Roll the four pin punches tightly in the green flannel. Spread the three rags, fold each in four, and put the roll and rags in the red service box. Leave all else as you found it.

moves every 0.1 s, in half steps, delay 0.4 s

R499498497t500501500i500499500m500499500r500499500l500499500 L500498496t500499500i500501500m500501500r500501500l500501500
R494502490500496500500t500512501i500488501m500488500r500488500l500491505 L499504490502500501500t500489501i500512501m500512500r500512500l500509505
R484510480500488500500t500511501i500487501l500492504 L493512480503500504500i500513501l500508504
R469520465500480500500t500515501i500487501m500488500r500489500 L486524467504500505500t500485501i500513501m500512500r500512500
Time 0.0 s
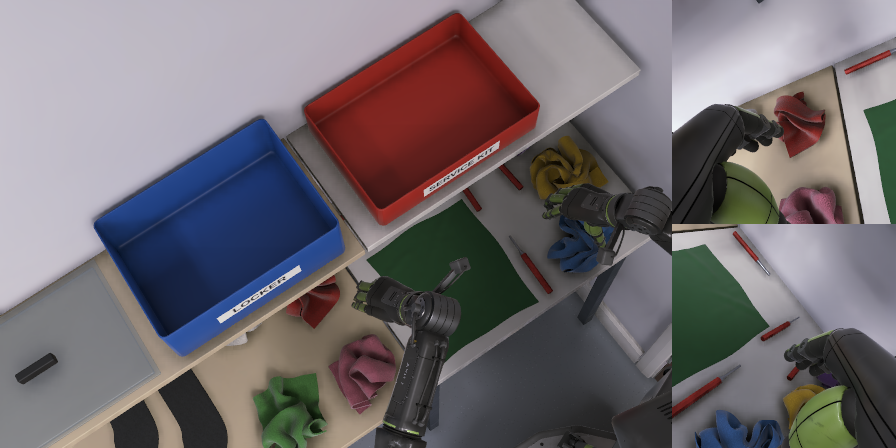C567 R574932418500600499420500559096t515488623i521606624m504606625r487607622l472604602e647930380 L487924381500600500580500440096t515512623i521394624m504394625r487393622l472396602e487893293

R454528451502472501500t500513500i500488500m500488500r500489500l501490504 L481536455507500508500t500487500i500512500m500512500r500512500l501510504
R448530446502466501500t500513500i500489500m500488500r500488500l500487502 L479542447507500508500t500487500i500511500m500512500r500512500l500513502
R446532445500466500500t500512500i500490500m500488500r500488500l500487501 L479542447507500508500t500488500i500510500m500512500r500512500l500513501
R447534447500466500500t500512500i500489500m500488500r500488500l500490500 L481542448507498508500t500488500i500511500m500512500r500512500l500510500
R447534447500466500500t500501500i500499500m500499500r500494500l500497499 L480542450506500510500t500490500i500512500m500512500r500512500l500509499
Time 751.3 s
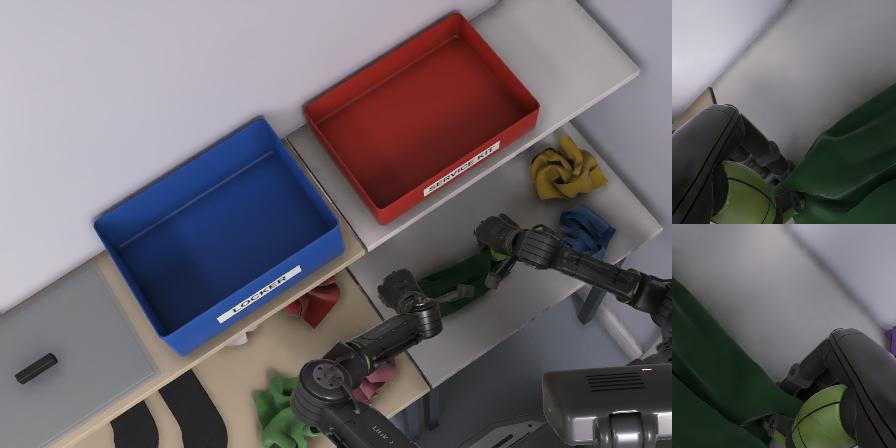C567 R536978424501600500435501576000t516534623i522549625m503545624r488547621l472549609e622945380 L492976400500600500542500409000t516468624i521453625m503455625r487453622l472451609e457886332

hold
L499498497
hold
hold
hold
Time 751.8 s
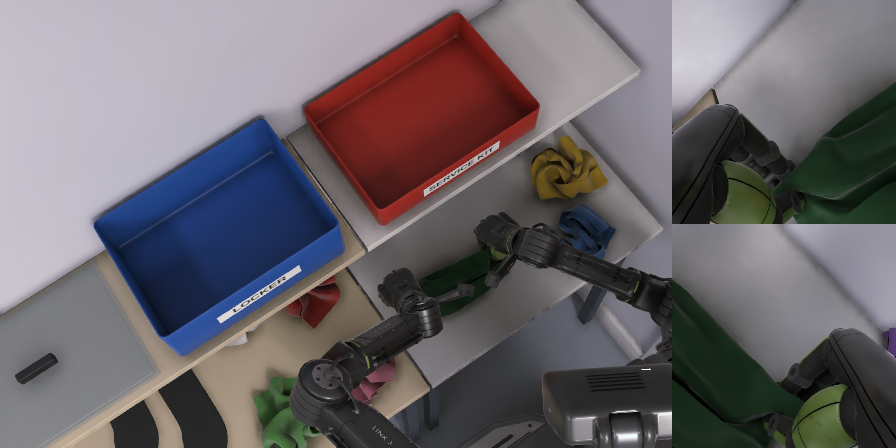C567 R536976424501600500435501576000t516534623i522549625m503545624r488547621l472549609e622945380 L492975400500600500542500409000t516468624i521452625m503455625r487453622l472451609e457885332

R499494497 L499496497
R499492497 L499494497
R501490498 L499492497
R501490498 L499490497
R501490498 L501490498
R501490498 L501490498
R502490497 L501490498
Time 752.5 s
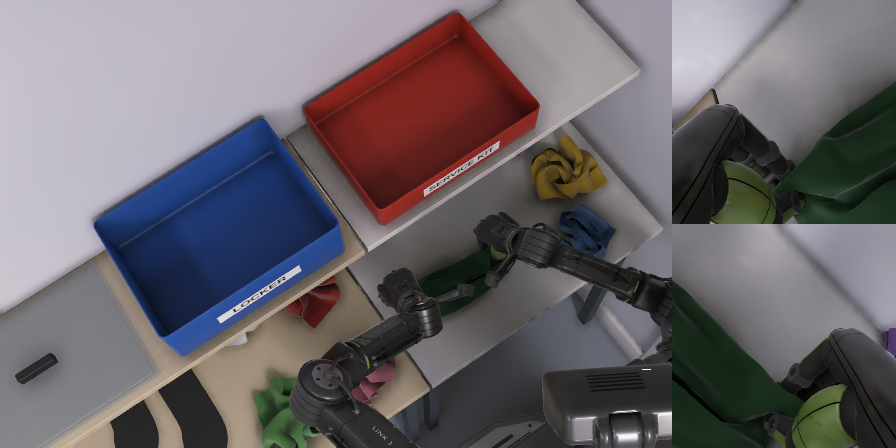C567 R536976424501600500435500576000t516534623i522549625m503545624r488547621l472549609e622945381 L492975400500600500542500409000t516468624i521452625m503455625r487453622l472451609e457885332

R501490498 L499490497
R501492498 L499490497
R501492498
hold
hold
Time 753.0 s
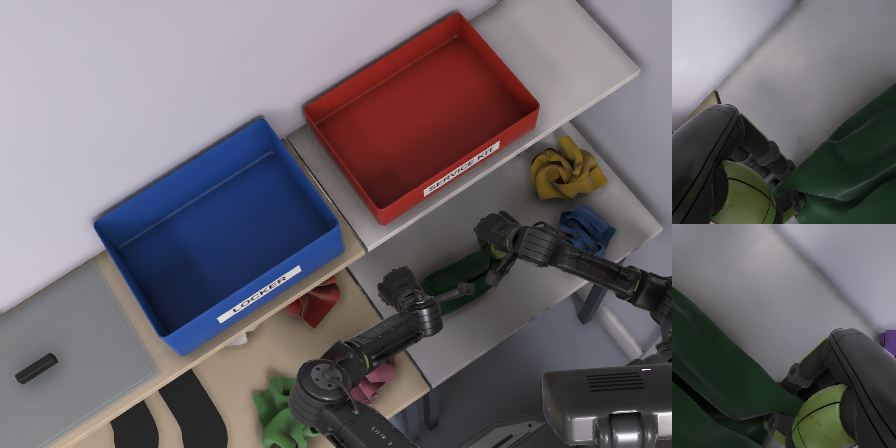C567 R536974424501600500435501576000t516534623i522549625m503545624r488547621l472549609e622945381 L492973400500600500542500409000t516468624i521452625m503455625r487453622l472451609e457884332

hold
hold
hold
hold
hold
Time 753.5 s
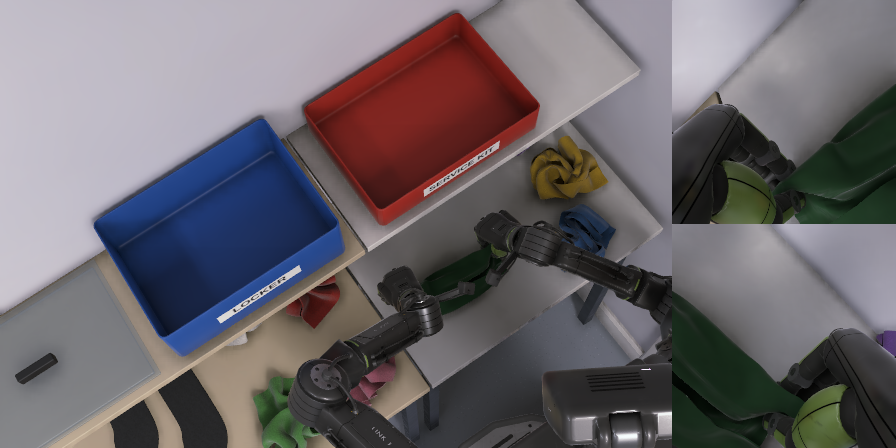C567 R536973424501600500435501576000t516534623i522549625m503545624r488547621l472549609e621944381 L492972400500600500542500409000t516468623i521452625m503455625r487453622l472451609e456883331

L499494497
R499494497 L499492497
R499490497 L499490497
R501490498 L499490497
R501490498 L499490497
R501490498 L499490497
R501488498 L499490497
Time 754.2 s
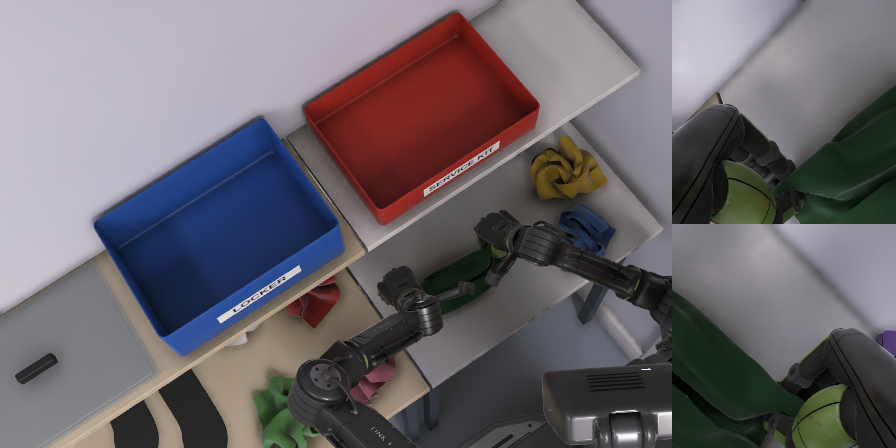C567 R536973424501600500435501576000t516534623i522549625m503545624r488547621l472549609e621944381 L492972400500600500542500409000t516468623i521452625m503455625r487453622l472451609e456883331

R501488498 L499490497
R501490498 L499490497
L499492497
hold
hold
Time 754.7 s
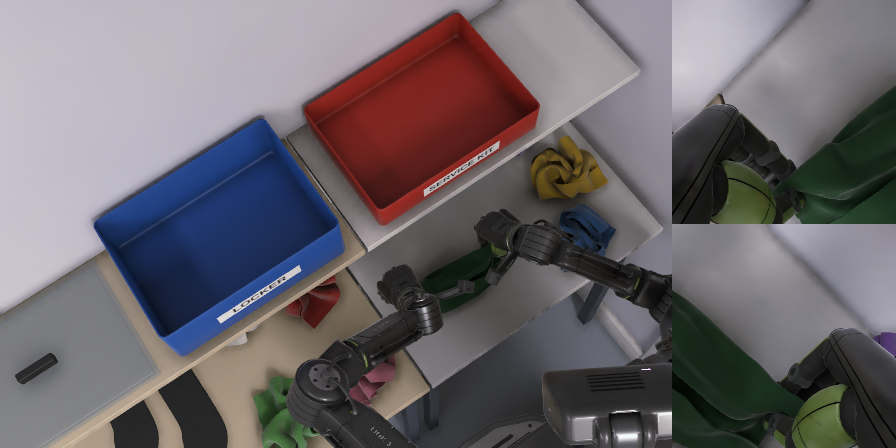C567 R536971424501600500435501576000t516534623i522549625m503545624r488547621l472549609e621944382 L492970401500600500542500409000t516467623i521452625m503455625r487453622l472451609e456882331

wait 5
R501492498 L499492497
R501490498 L499490497e501490503
R501486498 L499486497e498488499
R501484498 L500484496e501488498
R501484498 L500484496
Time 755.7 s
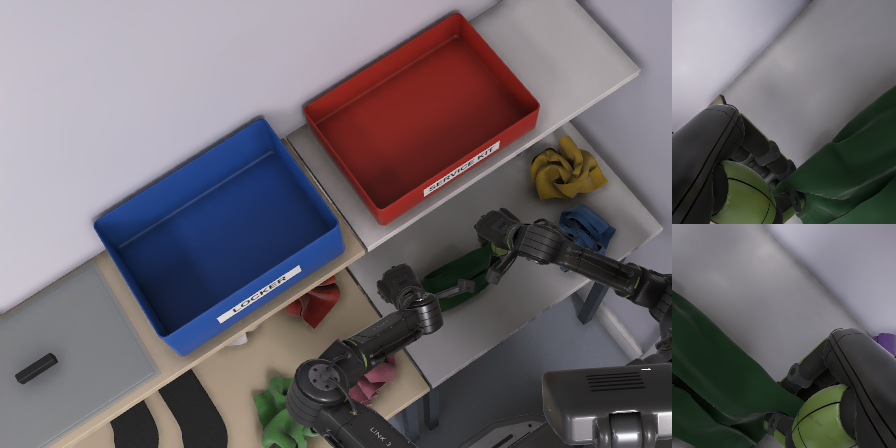C567 R536970424501600500435500576000t516534623i522549625m503545624r488547621l472549609e621944382 L492969401500600500542500409000t516467623i521452625m503455625r487453622l472451609e456881331

R500484496 L499484497
R501482498 L498480499
R501484498 L499484497
R501484498 L499484497
R501484498 L499484497
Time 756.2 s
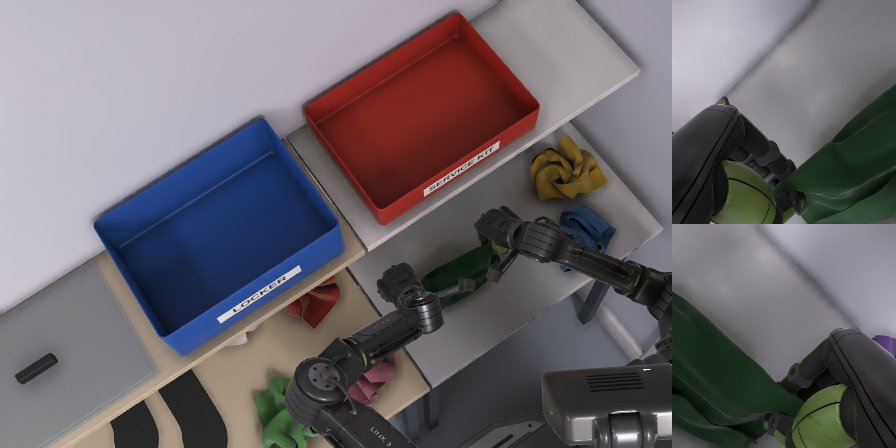C567 R536967424500600500435500576000t516534623i522549625m503545624r488547621l472549609e621944383 L492966400500600500542500409000t516467623i521452625m503455625r487453622l472451609e456879331

R501482498 L499484497
R499482497 L499484497
R499484497 L499482497
R502484497 L501482498
R501484498 L501484498
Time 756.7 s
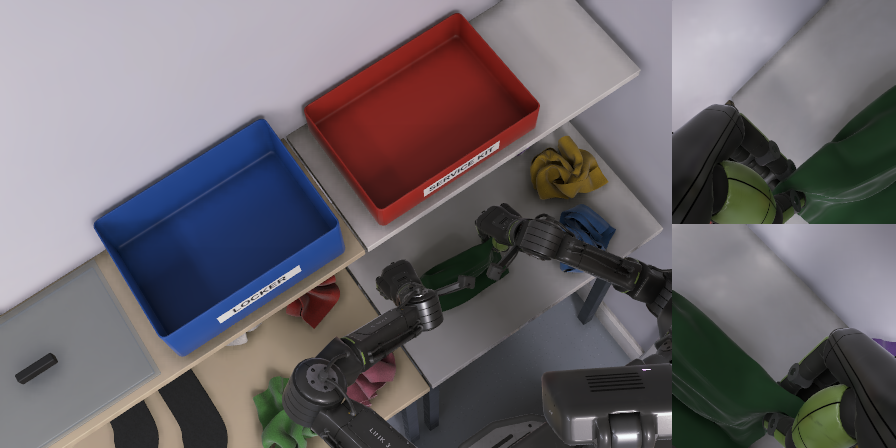C567 R536964424501600500435500576000t516534623i522549625m503545624r488547621l472549609e620943385 L492963400500600500542500409000t516467623i521452625m503455625r487453622l472451609e455876330

R501484498 L500484496
R501486498 L499486497
R501488498 L499490497
hold
hold
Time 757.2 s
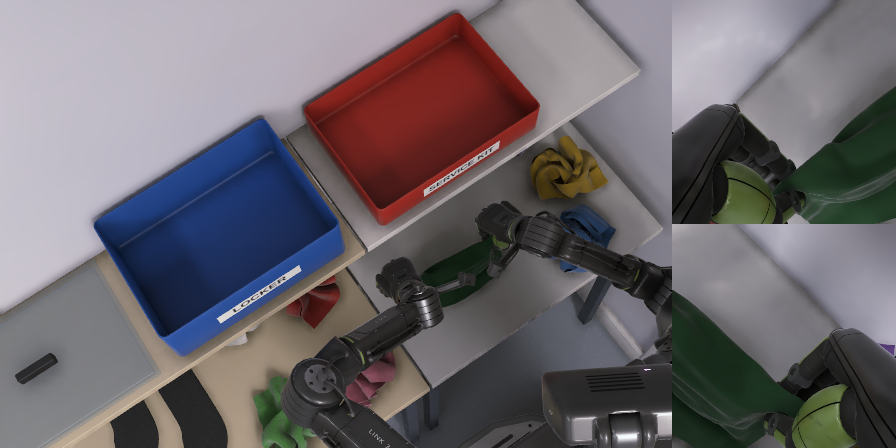C567 R536961424501600500435501576000t516534623i522549625m503545624r488547621l472549609e619942386 L492959401500600500542500409000t516467623i521452625m503455625r487453622l472451609e455874330

L499496497
hold
hold
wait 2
R501490498 L499490497
R501484498 L499484497
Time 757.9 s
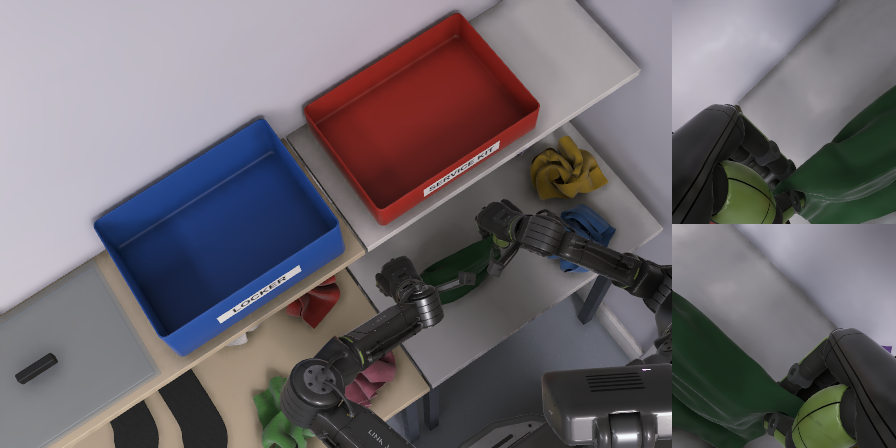C567 R536959424501600500435500576000t516534623i522549625m503545624r488547621l472549609e619942387 L492958401500600500542500409000t516467623i521452625m503455625r487453622l472451609e455873329

R501482498 L499482497e499484497
R502484497 L499482497
R501486498 L499486497
R501490498 L500490496
hold
R495496504 L495496504
R474496538 L472498537
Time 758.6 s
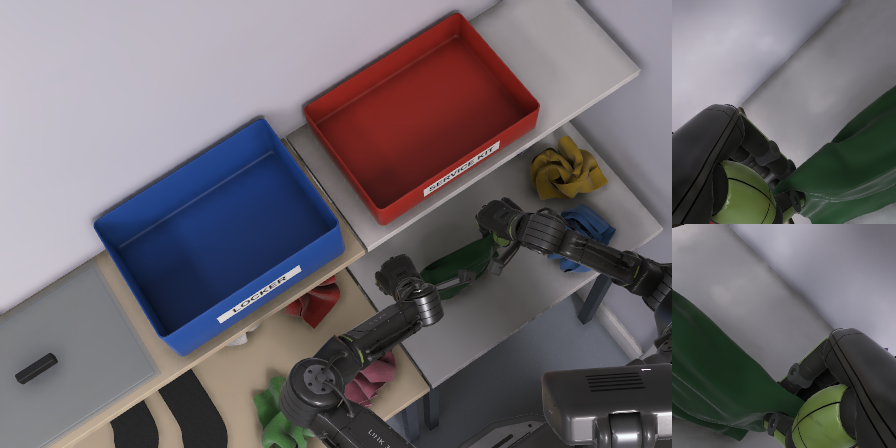C567 R536956424500600500435500576000t516534623i522549625m503545624r488547621l472549609e618941388 L492955401500600500542500409000t516467623i521452625m503455625r487453622l472451609e455871329

R462504559 L461504558
R504540493 L502540492e502524505
R558572409 L558572409e491542495
R572558387 L573556385e493540496
R556522412 L556520412t503466484e497526496
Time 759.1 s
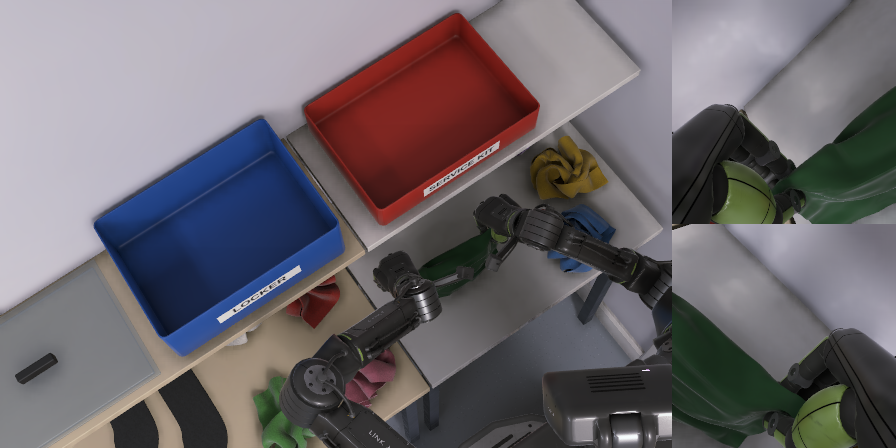C567 R535955426501600500435501576000t516534623i522549625m503545624r488547621l472549609e615940389 L491954402500600500542500409000t516467623i521452625m503455625r487453622l472451609e455871329

R535506446 L532506447e498510499
R521508466 L519506467e500508500
R512500482 L510498483
R507498488 L508498486
R505494491
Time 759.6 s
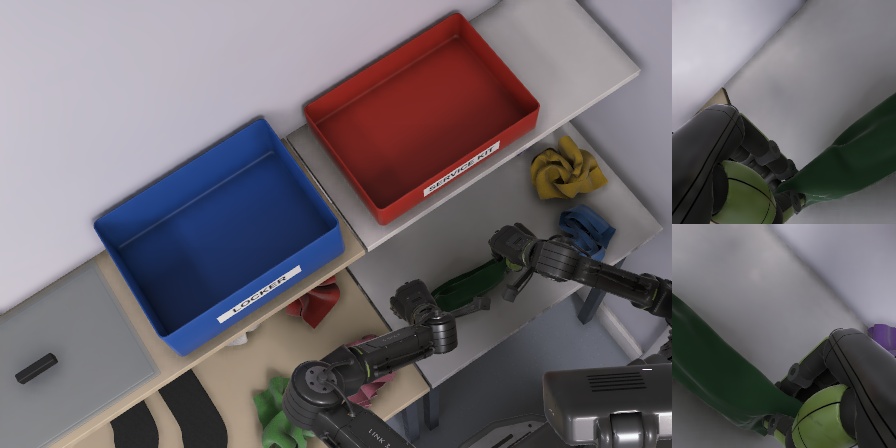C567 R543967413500600501435499576000t516534623i522549625m503545624r488547621l472549609e629944378 L500966389499600501542501409000t516467623i521452625m503455625r487453622l472451609e455879330

L501496494501500498500
L499496497
hold
hold
hold
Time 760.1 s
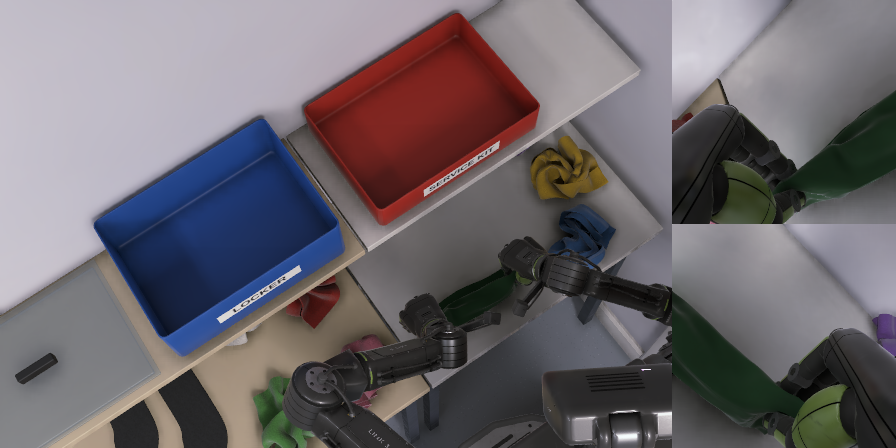C567 R547968407500600500435500576000t516534623i522549625m503545624r488547621l472549609e633945375 L503967384500600500542500409000t516467623i521452625m503455625r487453622l472451609e455881330

R499496497498500499500 L499496497497500498500
R498498499493500496500 L499496497493500496500
R499498502488500493500 L498498499490500494500
R499498502487500490500 L497498501487500490500
R500498500485500489500e484500512 L496498500485500489500e500484500
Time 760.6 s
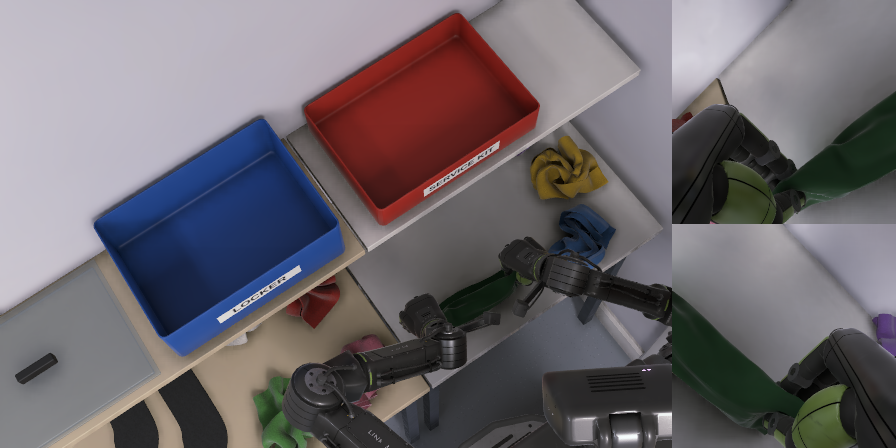C567 R547968407501600500435501576000t516534623i522549625m503545624r488547621l472549609e633945375 L503967384500600500542500409000t516467623i521452625m503455625r487453622l472451609e454881329

R500498500485500489500 L498498499483500490500
R500496500485500489500 L498498499484500491500
R498498499484498491500 L498498499485500489500
R497498501484500491500 L498496499485500489500
R499498502485500489500 L497496501485500489500
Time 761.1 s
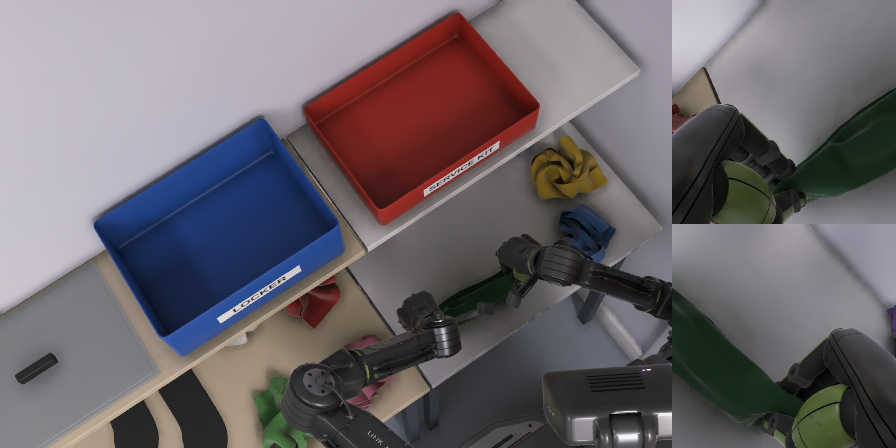C567 R547969407507599489435513575000t516534623i522549625m503544624r488547621l472549609e629945378 L503967384507599490542488410000t516467623i521452625m503455625r487453622l472451609e454878329

R500498500485500489500 L497498501485500489500
R500498500484500491500 L498500499485500489500
R500498500484500491500 L498500499484500488500e504500505
R498498499485500489500 L498498499483500490500
R497498501485500489500e479488525 L498498499484500491500
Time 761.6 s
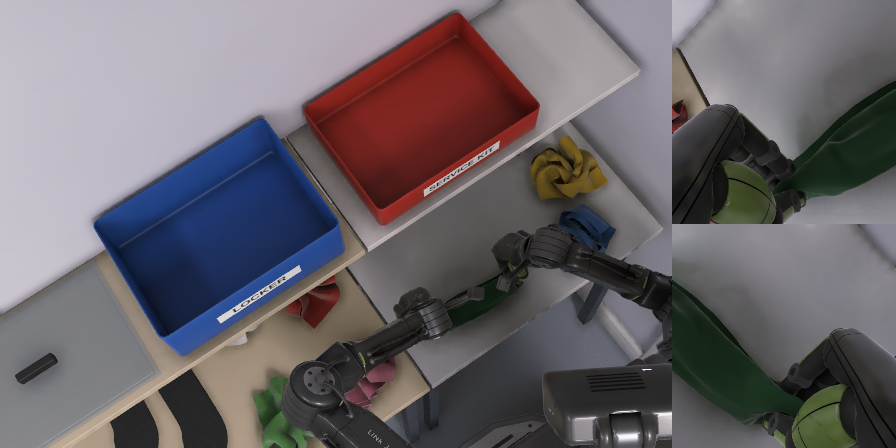C567 R547969408515596476437528573000t516534623i522549625m503544624r488547621l472549609e622944382 L503967384515596477540472413000t516467623i521452625m503455625r487453622l472451609e454877329

R499498502485500489500 L498500499485502489500
R502498501485500489500e485482526 L498498499485502489500
R498498499484498491500 L498498499485500489500
R500498500484500491500e486482522 L498498499485500489500
R498500499484500491500 L498500499485500489500
